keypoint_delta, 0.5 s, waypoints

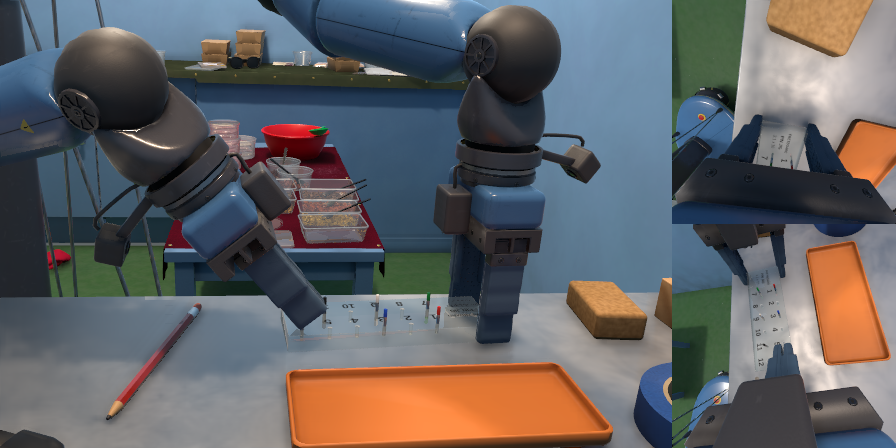R -17 239 491, 61 79 11, 18 0 -98, 2. L 139 260 539, 0 100 0, 18 0 -98, 60. Camera 276, 1 32 95, 100 -4 0

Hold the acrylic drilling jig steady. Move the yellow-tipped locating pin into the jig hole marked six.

R501505500499501495498501504 L500503500499501510502501490
